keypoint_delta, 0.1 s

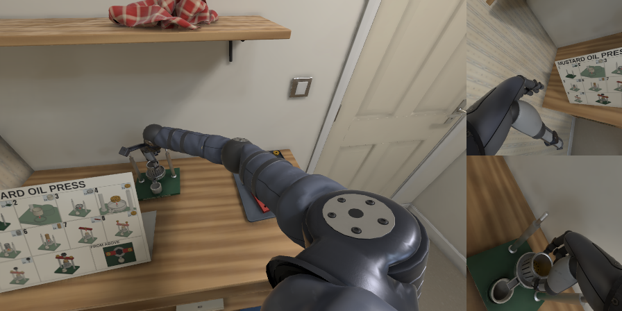R -341 560 588, 0 100 0, -68 0 73, 33, tips 15 14 124, 14 78 126, 6 45 63, -10 42 56, -22 42 51. L -543 240 75, 0 100 0, 73 0 -68, 96, tips 15 12 123, 21 -106 124, 4 -106 125, -13 -107 122, -28 -104 102. Base. Head -47 41. Camera 668, 0 66 75, 100 0 0

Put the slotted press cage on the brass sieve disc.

R500483500504500496497500503t500496500i500503500m500499501r500499501l500500500 L500500500 B500500500 E501500
